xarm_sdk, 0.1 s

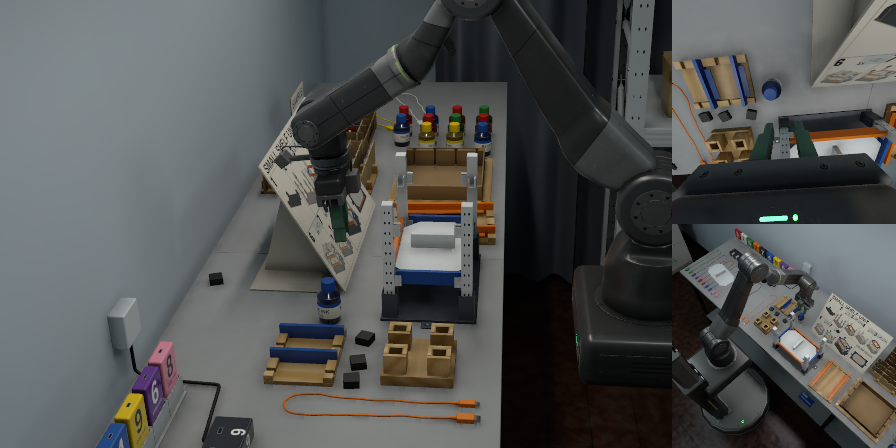R 581 -133 173, -10 -1 -100, 0 -100 0, 28. Base. Camera 283 1454 936, 17 -89 -42, -98 -17 -5
arm.set_servo_cartesian([580.7, -132.9, 172.9, 179.7, 5.5, 0.2])
arm.set_gripper_position(220)
base.move(0.0, 0.0, 0.0)

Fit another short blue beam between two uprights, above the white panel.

arm.set_servo_cartesian([603.2, -80.9, 147.2, 179.7, 6.3, 0.2])
